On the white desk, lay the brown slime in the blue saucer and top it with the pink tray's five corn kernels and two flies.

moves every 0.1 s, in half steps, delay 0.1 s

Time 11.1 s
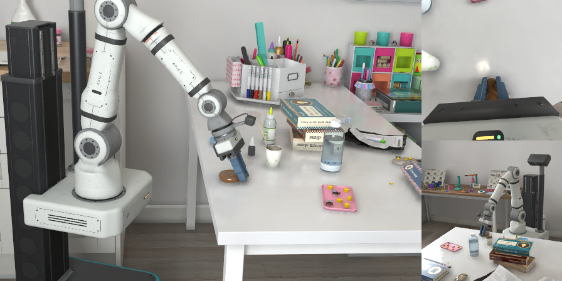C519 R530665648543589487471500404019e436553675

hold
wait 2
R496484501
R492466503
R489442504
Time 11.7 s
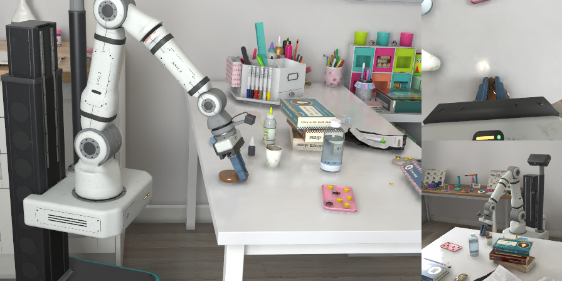C519 R529663648543589487471500404014e435553676

R486428507500498500500
R482414515500496500500
R480414528500494500500
R481434553501488502500
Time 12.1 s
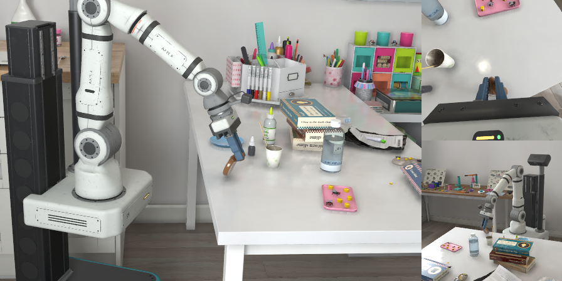C519 R526648650543589488473500404013e423552679

R482460581501480502500
R485484596500472500500
R485496603500468500500
R486500605501466502500
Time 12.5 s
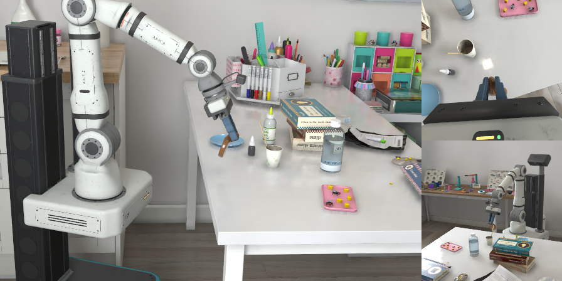C519 R522641667544589494488499401013e412552681

R486500605503464501500
R486502605502462499500
R486502605502462499500
R484500605500464500497
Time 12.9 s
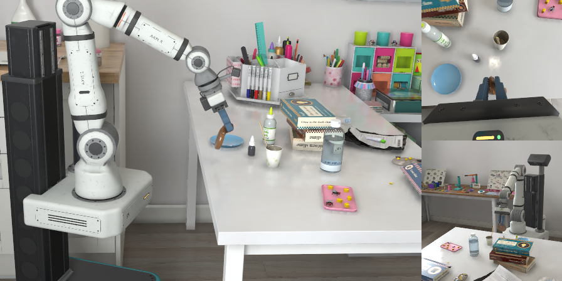C519 R519641691544590507516499401013e407553678

R484500605501466502496
R484502605503468501509
R487502602503470501500
R486500594502476499497
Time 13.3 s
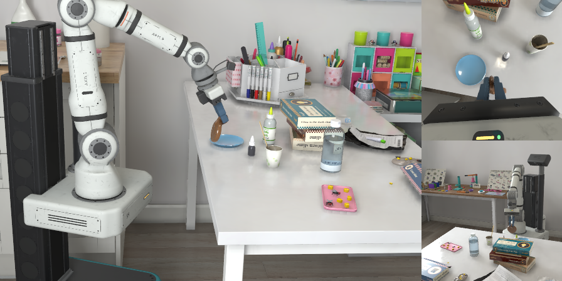C519 R516641709541590515536500407013e408553676

R489500582500484500497
R490500563
R495502546503496501500
R498500524
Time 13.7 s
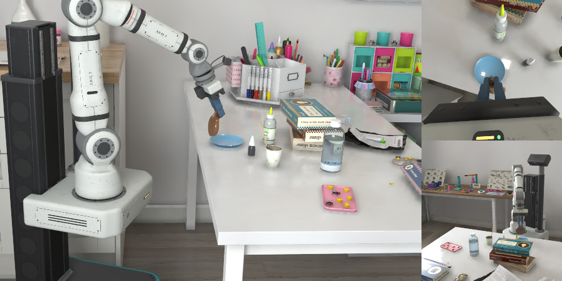C519 R514641724540590519544499410010e412552676

R499500509
hold
hold
hold
hold
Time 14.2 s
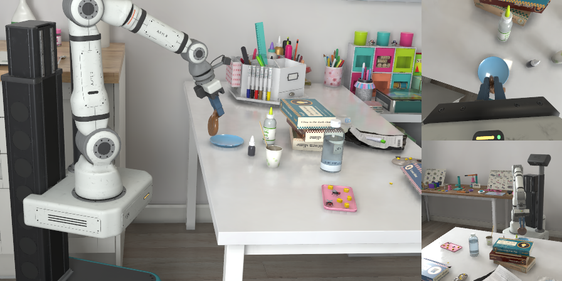C519 R513641726539590520545500411010e413552676

hold
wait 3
R510516503
R521534505
R531546510
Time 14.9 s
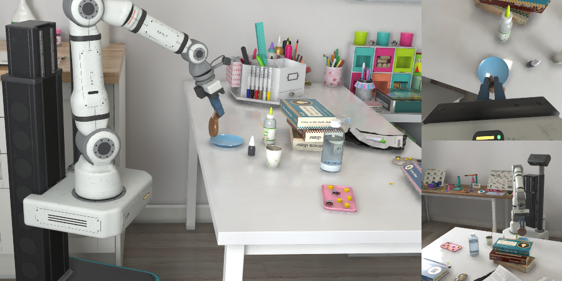C519 R514642727539590520545500411009e414552676

R534544513
R537544515499500498500
R535546515
R531550517
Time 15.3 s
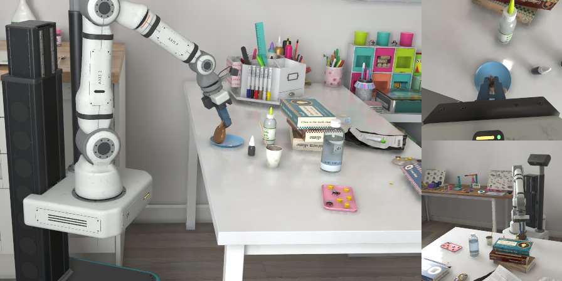C519 R521651729539590520545500411009e425552682

R528550513
R523544511
R515532507500500500516
R508518504
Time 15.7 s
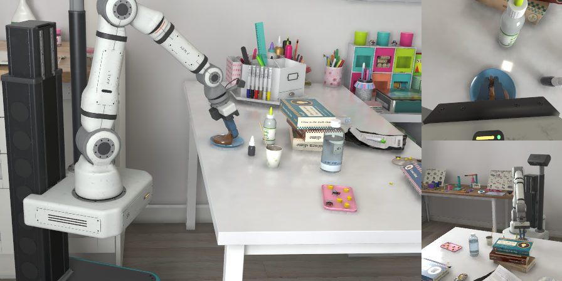C519 R527661732539590520545500411009e436553687

hold
hold
R498496501
R498478501
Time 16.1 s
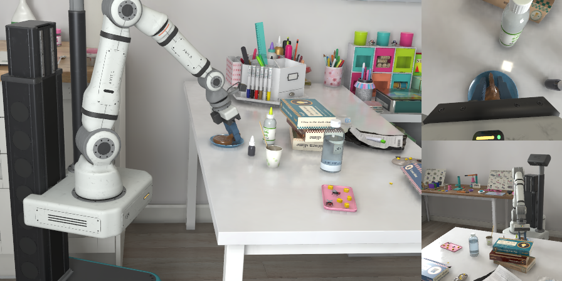C519 R528663733539590520545500411025e438554688

R497456499
R487440494
R477438489
R472450487
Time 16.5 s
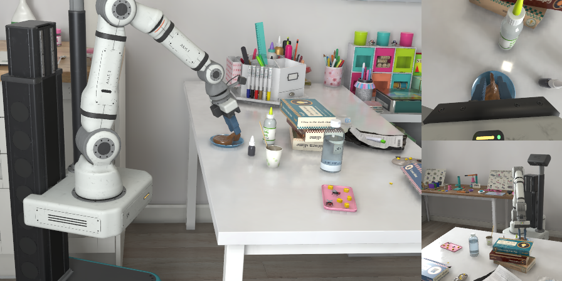C519 R527656732540590520545500411025e433553686

R476466487
R487484492
R495494498
hold
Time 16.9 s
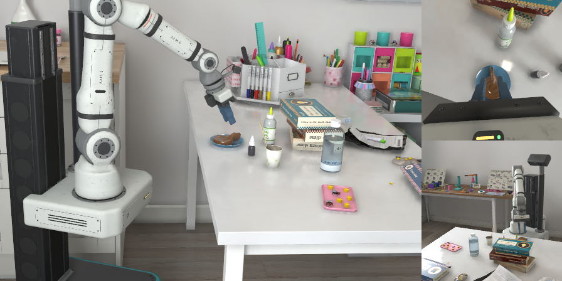C519 R522648730540590520545500411025e425552682

hold
R496498478
R492496452
R487496422500502500500
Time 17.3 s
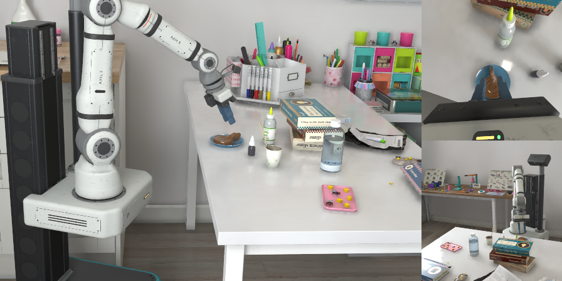C519 R522648728539590520545500411025e424552681

R484498402500504500500
R484500387499508498500
R484500383499514498497
R486500382499518498500
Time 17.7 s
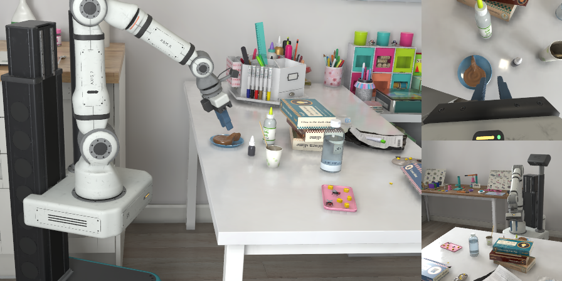C519 R519648709540589519543500410025e415552678

R488500381499522498500
R494500379499524496500
R504500380497526497500
R522500382497528497500
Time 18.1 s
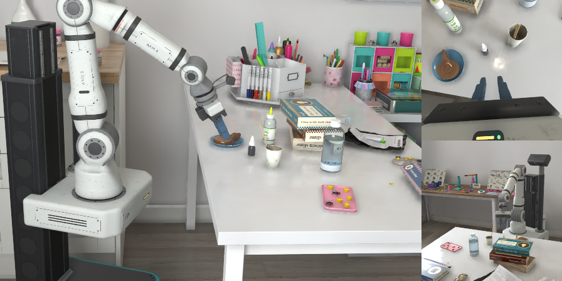C519 R517648685544589514530500405025e408553680

R541500386499528496500
R561500396499530496500
R578498407499532496500
R594500423499532496500
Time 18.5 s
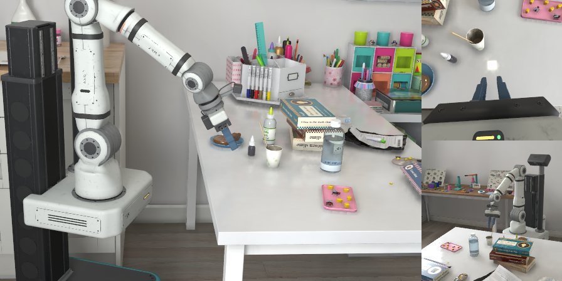C519 R524647662548587505511500401022e416552681

R602500434499530496500
R609500449499530496497
R614498458498530494500
R616498463498530494500
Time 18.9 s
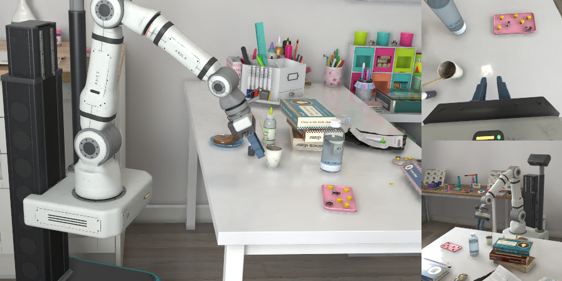C519 R544648649550587494489499401022e435553676

R617498465499528496500
R616500468499526496500
R616504468499524496500
R613510467501522496500
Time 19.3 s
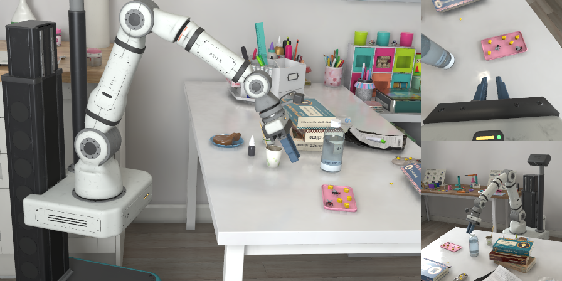C519 R567647641549585484470499405019e456558671

R611518467501520496500
R599526474499516496500
R582530480499512496500
R560526485
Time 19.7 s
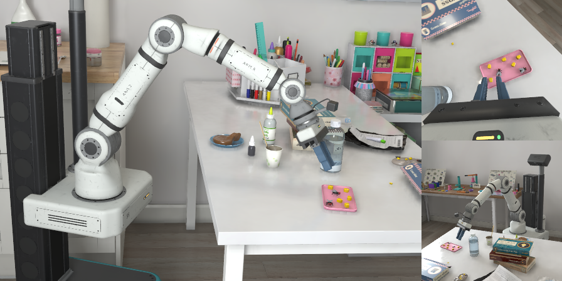C519 R589651635548585477457500410019e475569668

R543520489
R524512496
hold
hold
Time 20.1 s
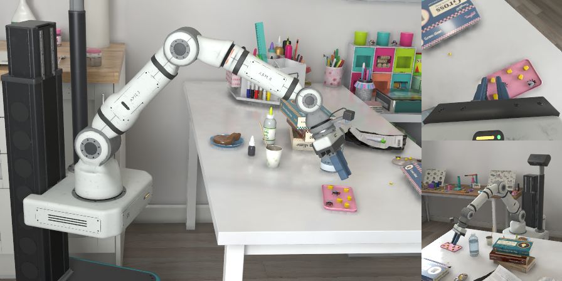C519 R598656632548584475454500411019e484575666

hold
R504508494
R509518490
R509526490
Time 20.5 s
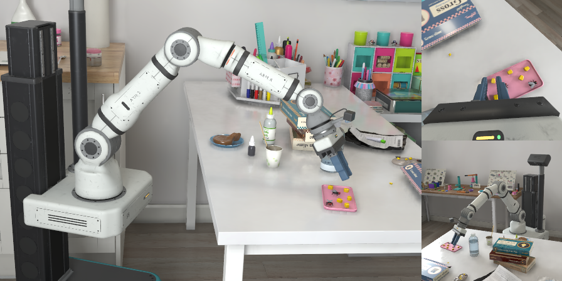C519 R599656632548584475454500411019e485576665

R506526494
R503520497
R502520499
R500514500
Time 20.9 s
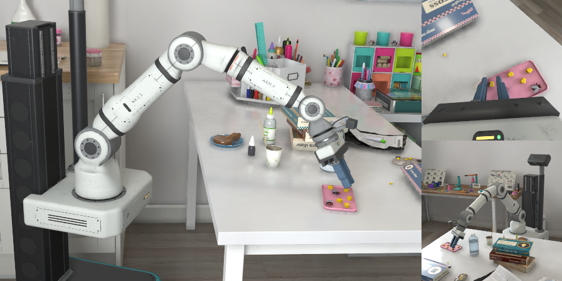C519 R600661630548584475454500411019e487578665

R498510501
hold
hold
hold
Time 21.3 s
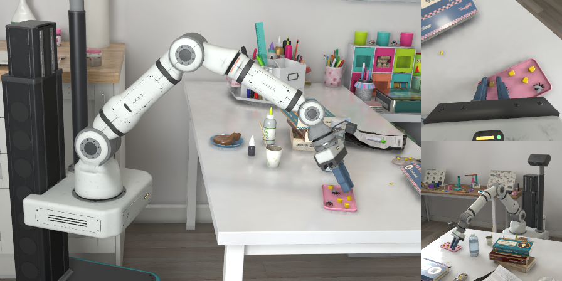C519 R600664630548584475454500411019e488579665

R500498500500502500489
hold
R500500500500500500500
hold
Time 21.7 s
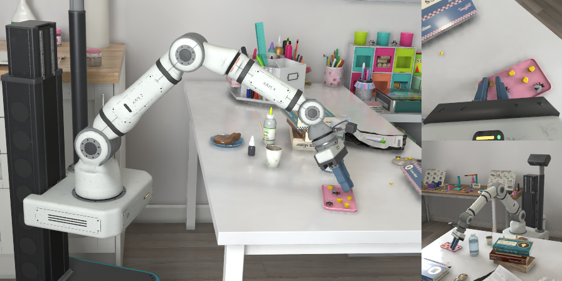C519 R600663630548584475454500411011e488579665

R500500500
hold
R500488500
R500466500
R488444502
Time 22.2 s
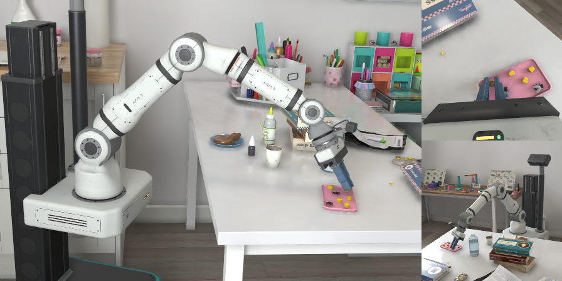C519 R600662630548584475454500411011e488579665

R465436508
R435446514500498500500
R410470521501494502500
R394492524501490502500
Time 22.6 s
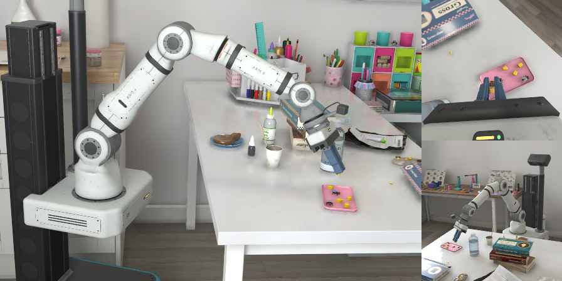C519 R591651632549584476455500411011e479571667

R388502526501490502500
R386502525501488504500
R388502525499486504500
R388500526499486504500
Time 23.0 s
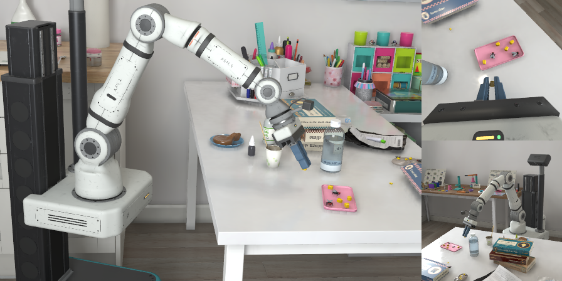C519 R568650638549585480463500407011e461561670

R390500532501484504500
R392500538502484506500
R395500545502484506500
R402502558501482504500
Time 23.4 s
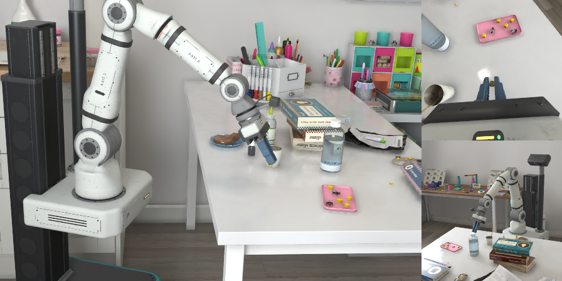C519 R543651646549586486474499403011e436553676

R410502570501482504500
R421500583502482506500
R433500593500482506500
R447500603500482506500
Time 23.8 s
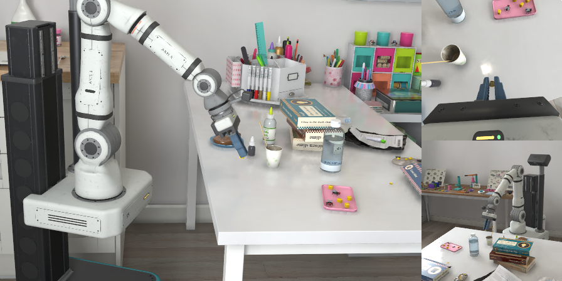C519 R528651659549587492485499401011e422552679

R462500609501482504500
R472500614503482503500
R480500617502484506500
R487500619502484506500
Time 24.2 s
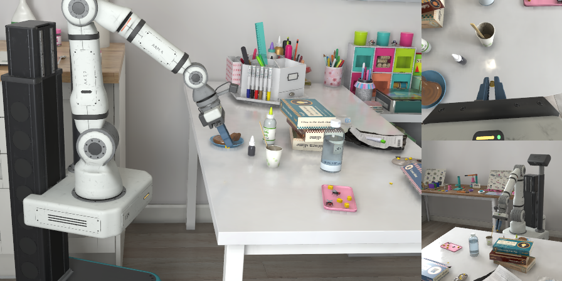C519 R519651681547588498497499400011e412552680

R489500618501484504500
R488502617503486503500
R488506617503488503500
R490510610503490501500
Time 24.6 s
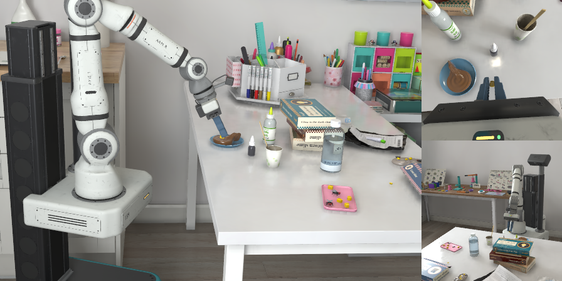C519 R516651705545589502507499400011e413552677

R491514596501492502500
R493512577
R495510559503498501500
R496508537
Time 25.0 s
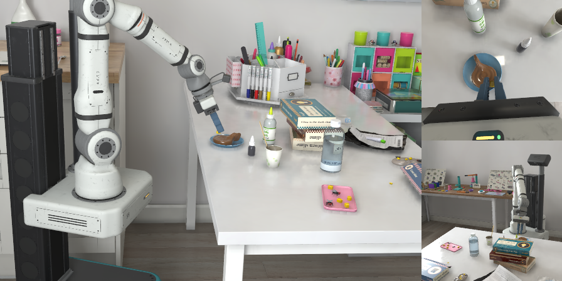C519 R514654723544590504512499401011e420552679

hold
hold
hold
hold
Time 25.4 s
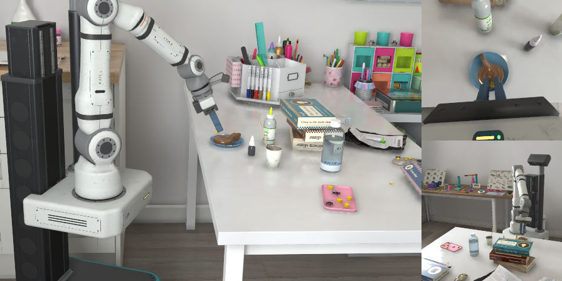C519 R514655726544590505512500401011e422552680

R500510500500498500500
R498520501500496500500
R498524501
R498520501
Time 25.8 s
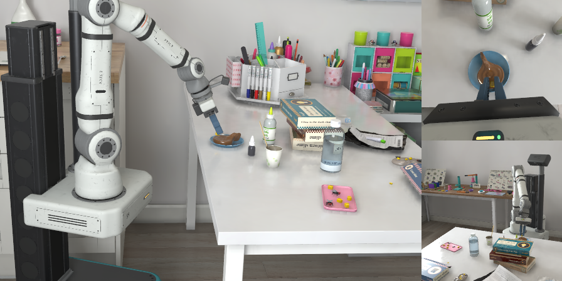C519 R514658726543590506514500401011e423552681

R500514500
R500508500500500500504
hold
hold
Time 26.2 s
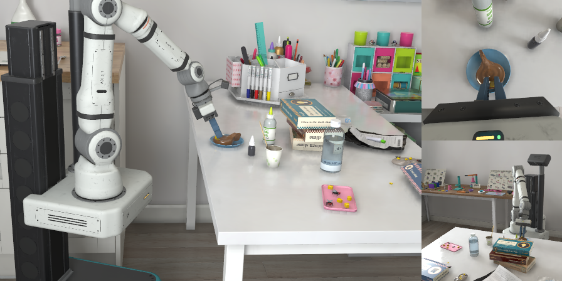C519 R514660726543590506514500401014e424552682

hold
R500498500
R500480500
R502460493
R506452464
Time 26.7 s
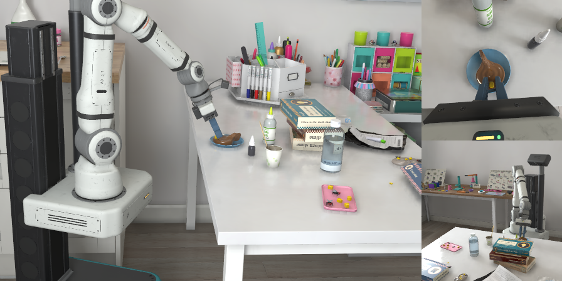C519 R514659726543590506514500401015e424552682

R512460432
R516476407499502498500
R519492396499504498508
R520500389499504498500
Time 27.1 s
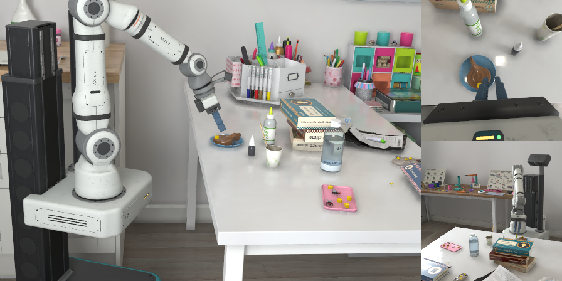C519 R516651712544590506513500401015e415552677

R522500386499506498500
R520500387499506496500
R522500388499506496500
R524500388499508496500
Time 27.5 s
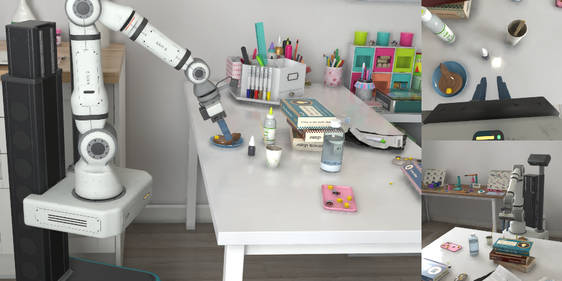C519 R520651692545589505510501401023e413552679

R531500389497508497500
R538500391497508497500
R546500395499508496500
R555500398499510496500
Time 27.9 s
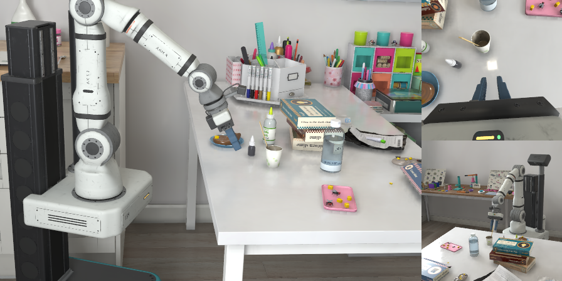C519 R526650669548588503506500400023e419552680

R564500403499510496500
R573502413499508496500
R582500420499508496500
R590500430499508496500
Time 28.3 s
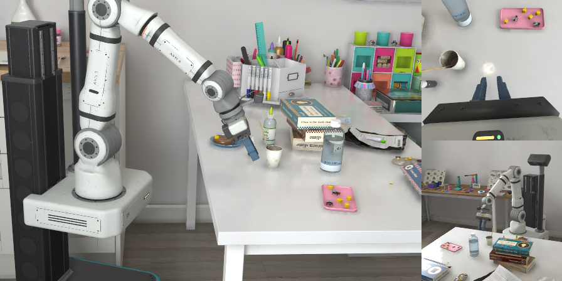C519 R539650650550587500500500400023e433553676

R595500437499508496500
R599500444499508496500
R603500449499508496500
R604502451499508496500
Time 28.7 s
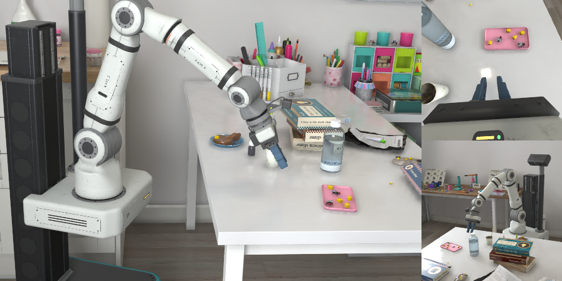C519 R558650636551586497494500400023e450557668

R604504453499508496500
R602506453501506496500
R599512455501504496500
R587516459499504496500
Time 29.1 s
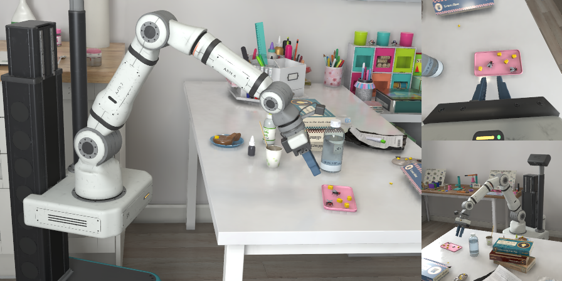C519 R579651627553585494490500401023e468565662

R575520467499504498500
R558516478
R539514484
R520506491
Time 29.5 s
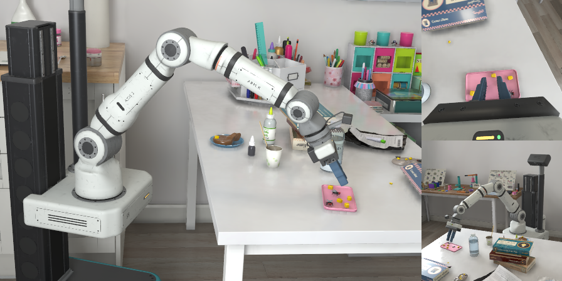C519 R595654619553584493487500401023e481575656

hold
hold
hold
hold
R508510499
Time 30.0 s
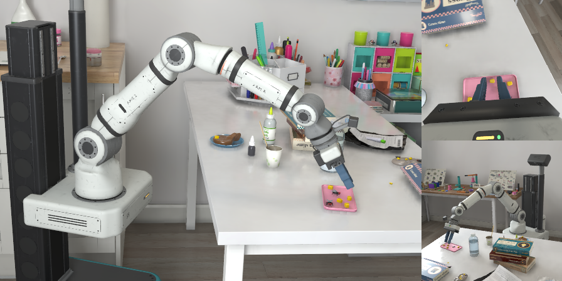C519 R597655618554584493487500401023e483577655

R516520498
R516528498
R508526499
R502522499
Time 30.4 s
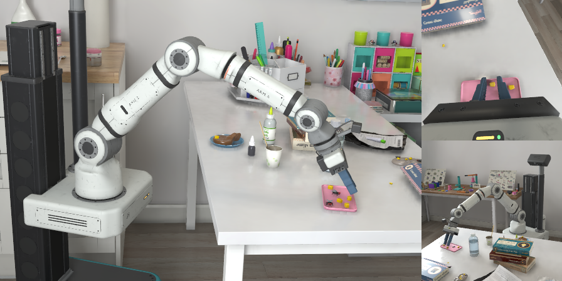C519 R600659618554584493487500401023e486580655

R500520500
R500514500
R500508500
hold
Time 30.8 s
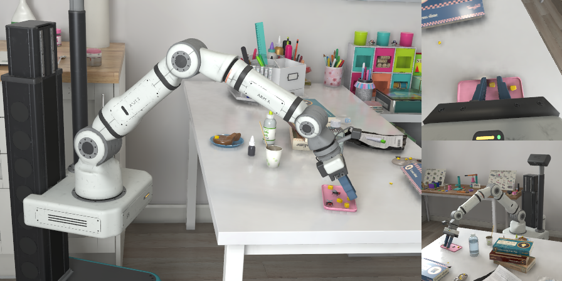C519 R600663618554584493487500401023e487581654

hold
R500500500500500500487
hold
hold
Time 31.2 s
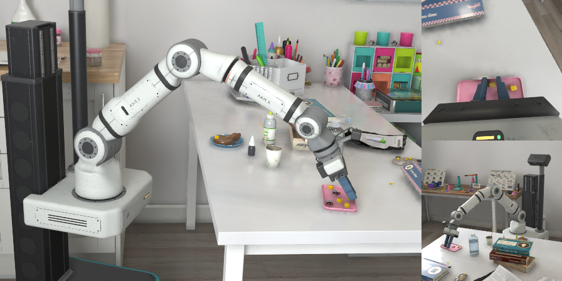C519 R600664618554584493487500401016e487581654

hold
R500494500
R500476500
R497456503
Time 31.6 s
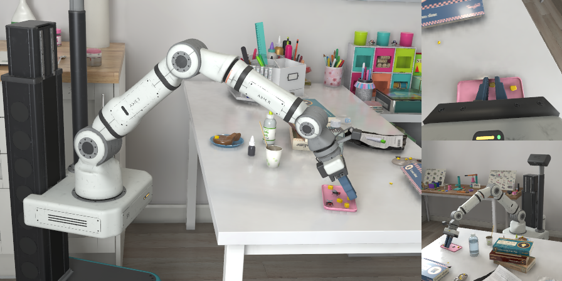C519 R600663618554584493487500401013e487581654

R479440512
R458438525500498500500
R432456541500494500500
R413484554499488503500
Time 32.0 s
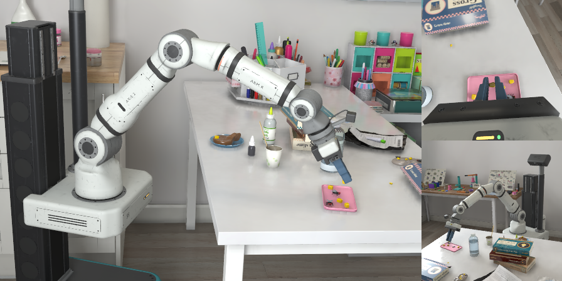C519 R594651621554584493488500401013e481575657

R402500560499484503500
R400500560499482503500
R400500560501480504500
R402502560499480504500
